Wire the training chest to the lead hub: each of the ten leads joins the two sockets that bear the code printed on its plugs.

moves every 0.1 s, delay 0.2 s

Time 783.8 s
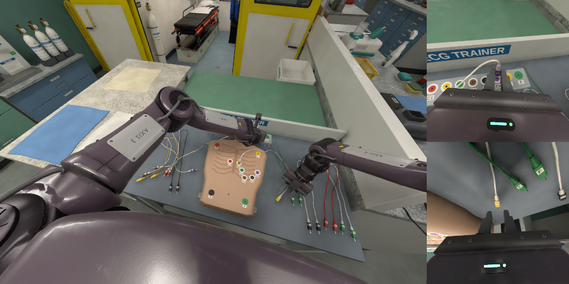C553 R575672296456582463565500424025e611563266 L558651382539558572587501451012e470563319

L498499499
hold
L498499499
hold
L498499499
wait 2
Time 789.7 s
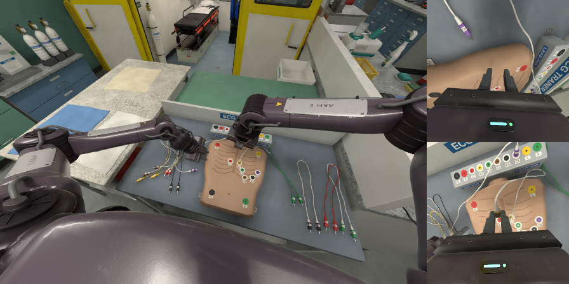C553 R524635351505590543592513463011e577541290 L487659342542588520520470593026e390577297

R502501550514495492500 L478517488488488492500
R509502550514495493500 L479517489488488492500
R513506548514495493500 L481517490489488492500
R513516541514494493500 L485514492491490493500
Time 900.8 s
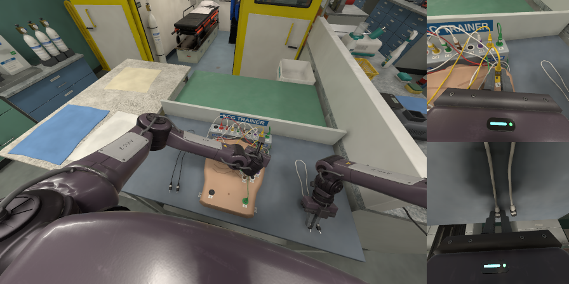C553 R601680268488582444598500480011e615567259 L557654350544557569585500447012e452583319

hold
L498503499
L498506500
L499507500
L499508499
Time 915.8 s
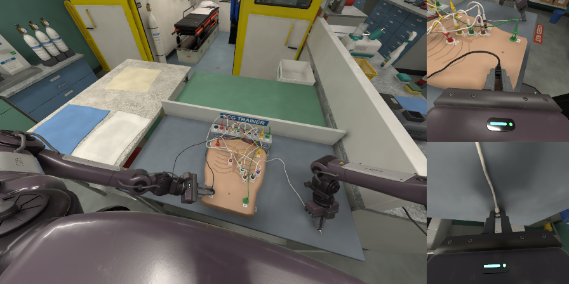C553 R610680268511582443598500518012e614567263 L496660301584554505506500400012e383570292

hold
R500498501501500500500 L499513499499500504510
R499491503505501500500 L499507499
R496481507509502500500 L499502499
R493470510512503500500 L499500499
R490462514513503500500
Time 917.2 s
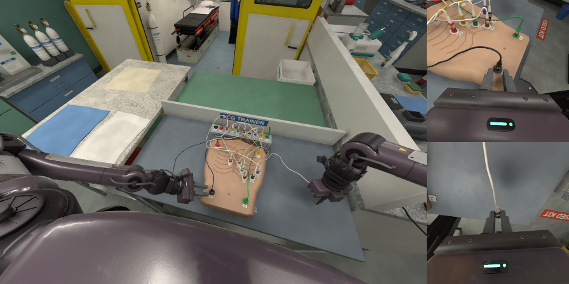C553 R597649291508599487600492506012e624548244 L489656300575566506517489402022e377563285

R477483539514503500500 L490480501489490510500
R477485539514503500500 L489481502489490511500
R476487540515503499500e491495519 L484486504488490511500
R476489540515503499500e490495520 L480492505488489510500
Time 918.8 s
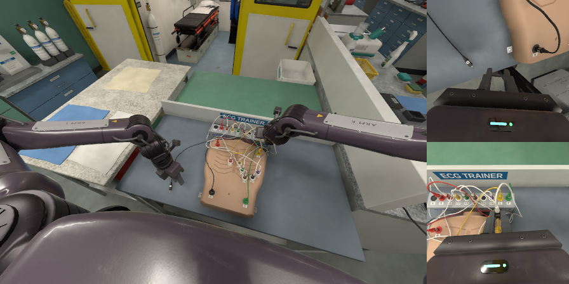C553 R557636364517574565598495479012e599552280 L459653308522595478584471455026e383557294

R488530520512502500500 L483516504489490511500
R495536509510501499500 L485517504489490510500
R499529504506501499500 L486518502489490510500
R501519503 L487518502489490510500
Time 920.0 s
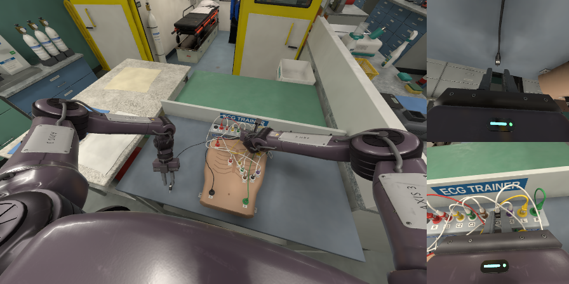C553 R551656383522558579597500474012e583566288 L444672312501582442600500502026e404565312

R499499501
hold
hold
hold
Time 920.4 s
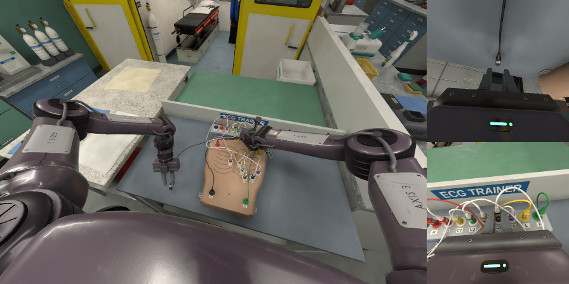C553 R551656385521557579597500474012e582567288 L444672312501582443600500502026e404565312

hold
hold
R499499498
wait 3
R500500499 L498507498
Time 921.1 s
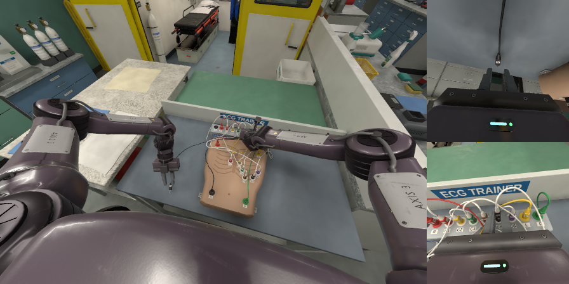C553 R551656384521557579597500474012e583567288 L444672312501582443600500502026e404565312

R500501500 L498515498
R500503500 L498516498
R499506499 L499513498
R499508499 L500510499
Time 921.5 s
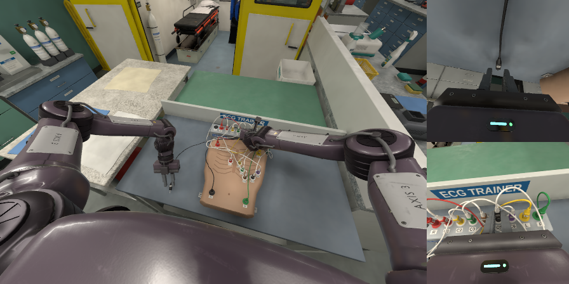C553 R551657385521557579597500474012e582567288 L443677311501582442600500502026e406568313

R500510499 L500506499500500500474
R500510499 L499502500
R500511499
R499512499 L500500500
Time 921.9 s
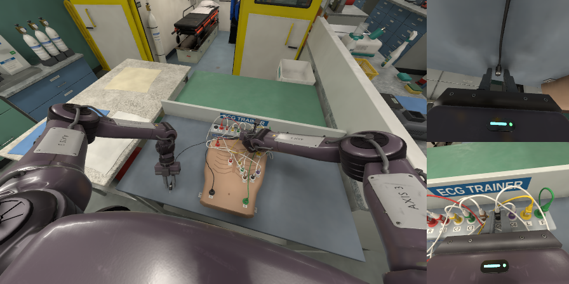C553 R551660385522556580596500474012e581569288 L444680311501582442600500502026e407570314

R499512499
hold
hold
hold
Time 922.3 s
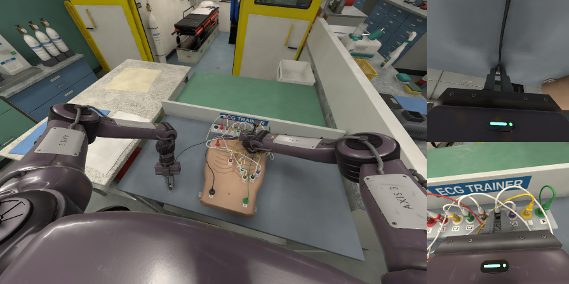C553 R551661386522555580596500473012e580570290 L444680312501582443600500502012e408570315

hold
hold
L500501502
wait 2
L500501501
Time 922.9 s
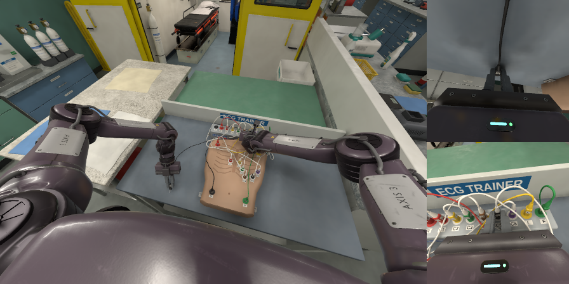C553 R551660386522555580596500473012e580570290 L444680313501582442600500502012e408570315

hold
R499509499497499500510 L501496502503500500500
R499503499 L503487505508501499500
R500500499 L505475508512501498500
R500499499 L506465510515502498500
R499499498 L509460514516502498500
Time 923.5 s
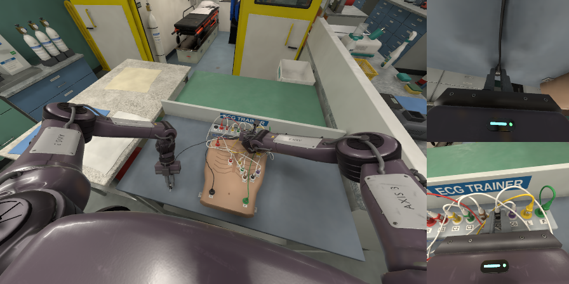C553 R551660385522557579596500474012e581569288 L445676313501586449600499501012e401565311

R498499495 L512459518516502498500
R497496490499500501504 L516461523516503498500e492481495
R496490484496500501500e504498499 L519465528516503498500e499483500
R500481479493500501500e518483495 L522470532516502498500
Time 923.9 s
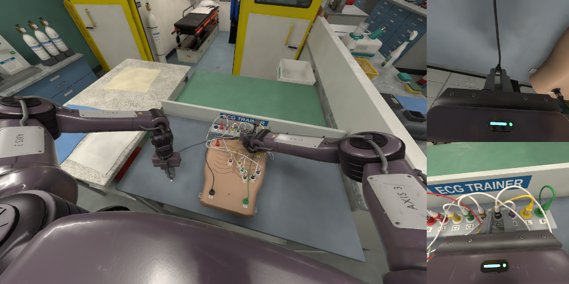C553 R551660383522558579597500474025e582569288 L450659320503596472600496497012e393556305

R507473475492500502500 L523475535516502498500
R515471472492500502500 L524478536517502498500
R520471470492500502500 L525480537517502498500
R523474469491500503500 L526481538517503498500
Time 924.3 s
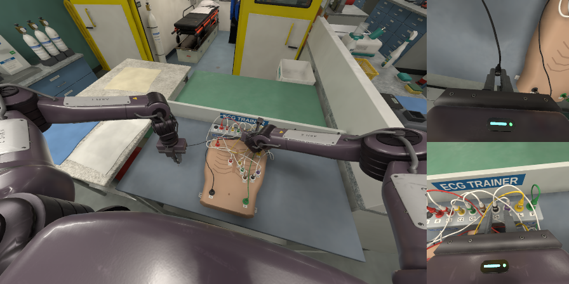C553 R552651374520566573597500474025e593560283 L460646335506600496600494492012e395551307

R526480466491500502500 L525484538516502498500
R527487464491500502500 L526487539516502498500
R528493463491500502500 L526490540517503498500e519496513
R529496462491500502500 L526493540517503498500
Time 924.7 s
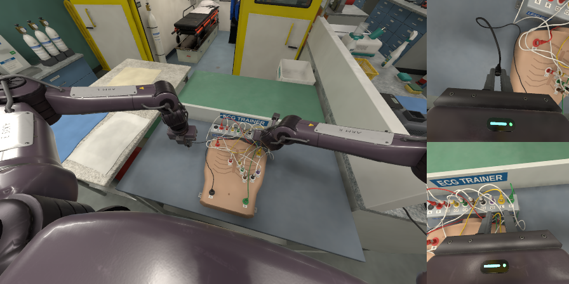C553 R563641360517575564597500475025e607553272 L471638353509597521599494487012e401549312

R528499462491501502500e521492470 L526495540517502498500
R528500462491501502500e519492470 L526498540517502498500
R528499462491500502500 L526500541517502498500
R527500462491500502500 L526502541517502497500
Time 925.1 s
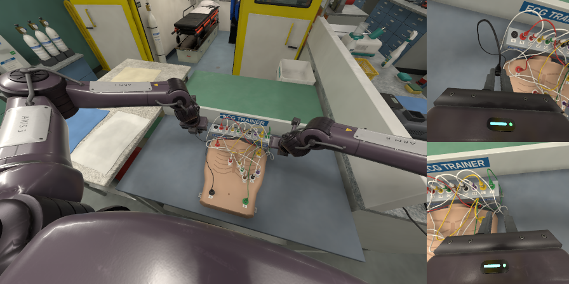C553 R575640343514583553597500474025e617549258 L484635371512589544598495482012e409550317

R527499463491500502500 L526503540517503497500
R528499463492500502500 L523510537517503498500e524511509
R528500462492500502500 L520520532517502498500
R528500462491500502500 L514527523515502498500
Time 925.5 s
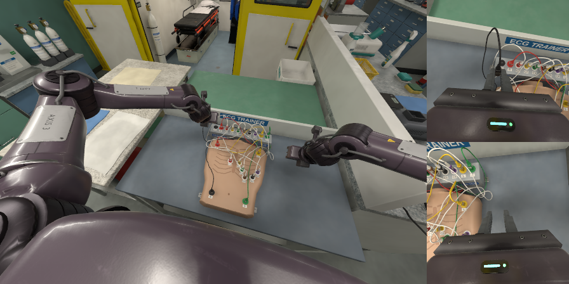C553 R588640327511590542597500474025e624548241 L496636389517575564597497478012e419554321

R527499463491500502500 L506530512513502498500
R527498463491500502500 L500526504509502499500
R527499462491500502500 L498519499504501499500
R526499464492500502500 L498511498
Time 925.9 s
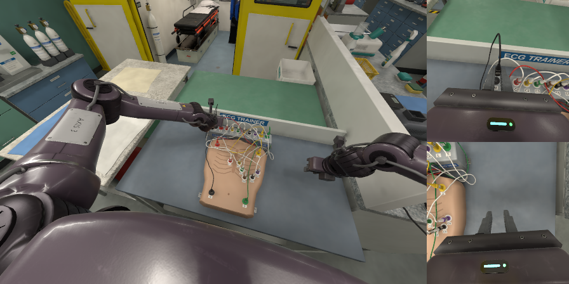C553 R601640310508595530597500474025e627550224 L502648398520559578597500475012e426562322

R524499467492500502500 L498505499
R520500472492500502500
R515500480493500501500
R509499488495500501500
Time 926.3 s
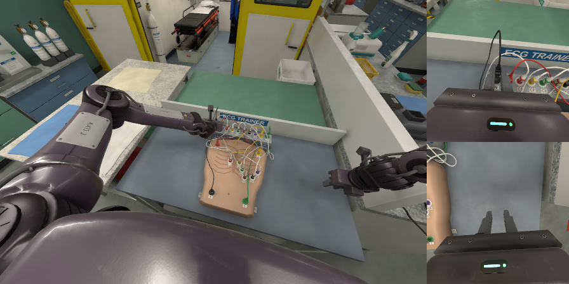C553 R612639295504598518597500475025e627552213 L502652399521557579597500474012e427563323

hold
R499499498
hold
L499500499501500500500
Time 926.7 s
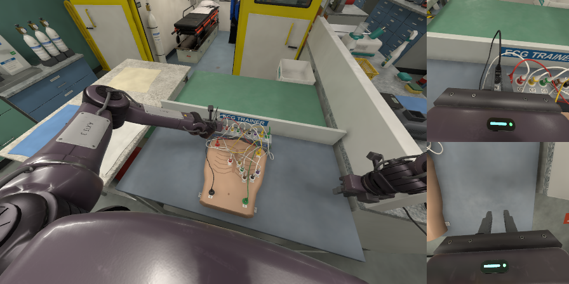C553 R616640291502599512597501475025e626552212 L502652398521558579597500474012e427563323

hold
hold
hold
hold
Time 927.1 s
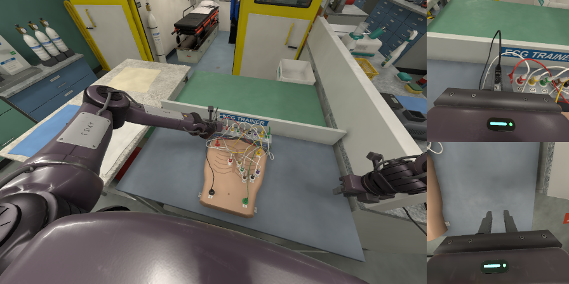C553 R616640291503599512597501475025e626552212 L502652398521557579597500474012e427563323

R498499499 L498498498
hold
hold
hold
L499507499
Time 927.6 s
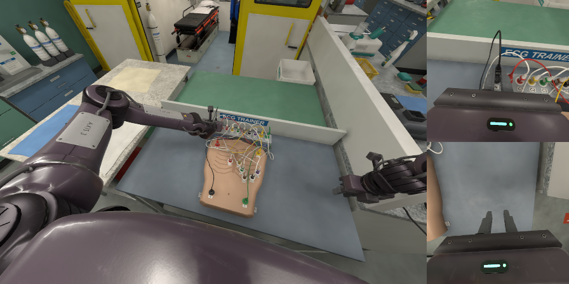C553 R616640291503599512597500475025e626552212 L501652398521557579597500474012e427563323

L498514499
L498514499
L498510500
L498510499
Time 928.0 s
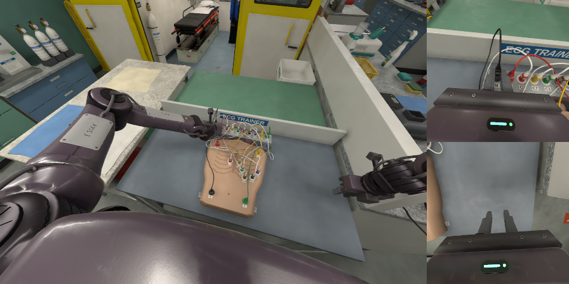C553 R616640291503599512597500475025e626552212 L501656398521557579597500474012e428566323

L499511499
L498512499
L498512499
R499500501 L498514499
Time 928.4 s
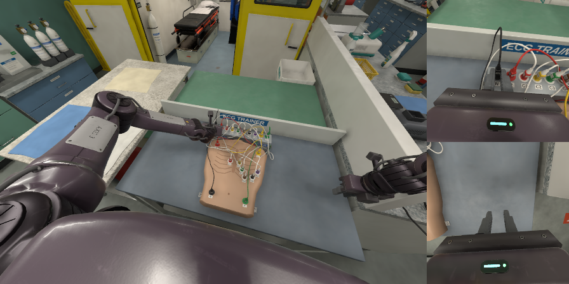C553 R616639291503599512597500475025e627552213 L502659399521556580597500474012e430568323

L498514500
L498514500
hold
hold
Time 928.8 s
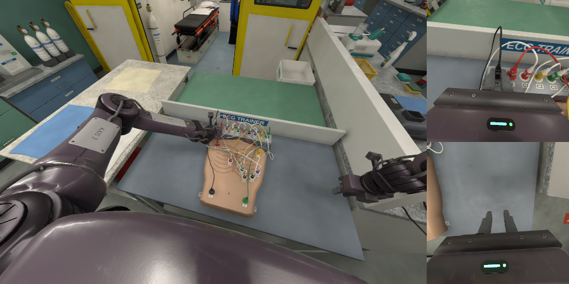C553 R616640292503599512597501475025e627552215 L502660400521555581597500475012e431569324

L498507500497501501510
L498501499
L498500499
hold
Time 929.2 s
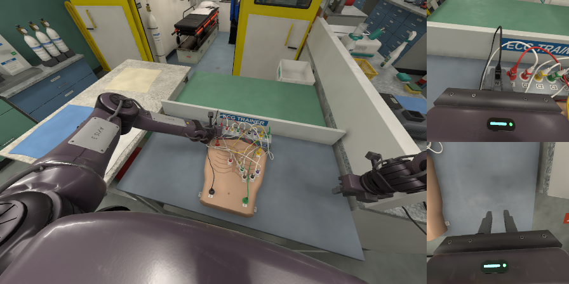C553 R616640291503599512597500475025e627552213 L501660398521557580597500474014e430568323

L499497496
R498498498500500499500 L497496492500500500504
R498499499 L495492488499500500500
L495485483498500500500e489486500
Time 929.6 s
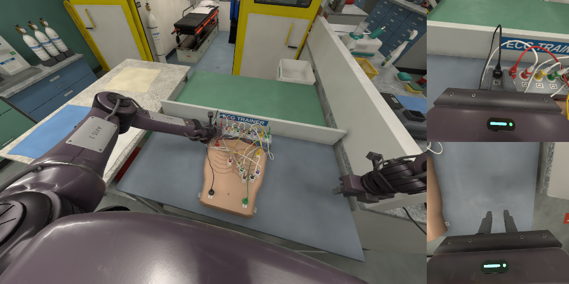C553 R616639291503599512597500475025e626552213 L501660397521557579597500474026e429568322

L495473482497500501500
L495464482497500501500
L495460481497500501500
L495460477497500501500
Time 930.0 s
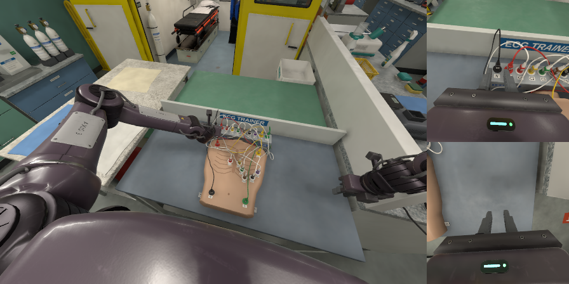C553 R616640291503599512597500475025e626552213 L499649389521561577597500474026e421560322

L495462472497499501500
L494466468496499501500
L494470469496500501500e489489495
L494474471497500501500e493490497
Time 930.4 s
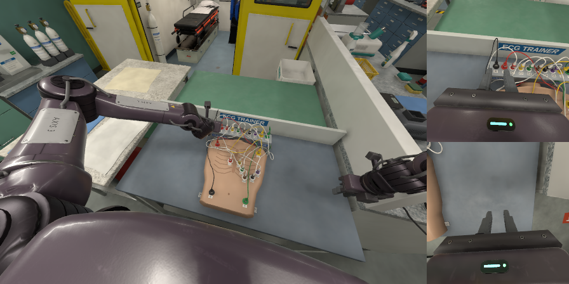C553 R616639291503599512597500475025e627552213 L497632377520565574597500474026e412554318

L495481477497500501500e497493498
L496487484e499495501
L498493491
hold
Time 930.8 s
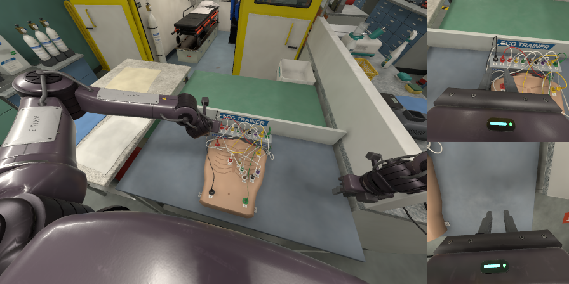C553 R616640291503599512597500475025e627552213 L496624367519568571596500474026e409550317

hold
R499499499
L498500499
hold
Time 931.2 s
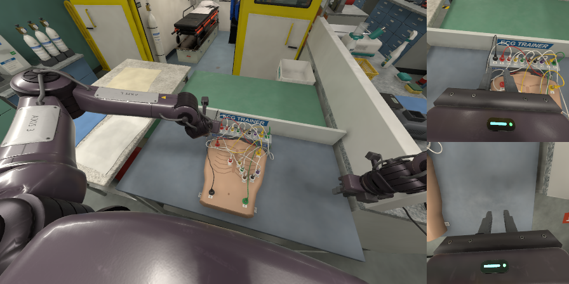C553 R616640291503599512597500475025e627552213 L496623367519568571596500474026e409550317

hold
hold
hold
hold
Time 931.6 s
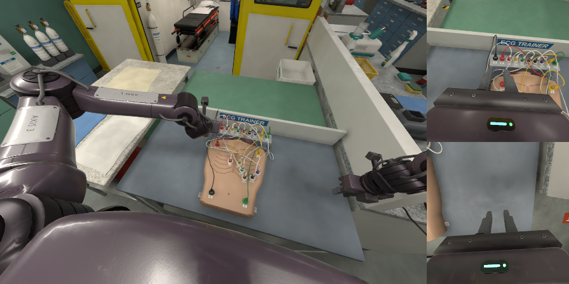C553 R616640291503599512597500475025e627552213 L496623367519568571596500474026e409550317

hold
hold
hold
hold
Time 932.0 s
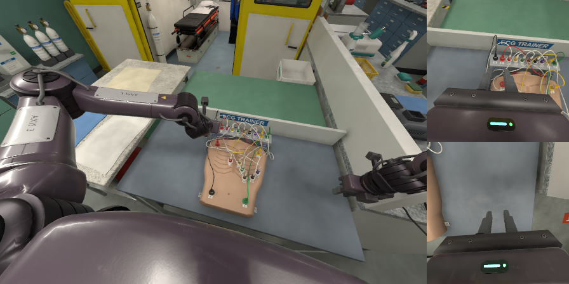C553 R616640291503599512597500475025e627552213 L496623367519568571597500474026e409550317

done
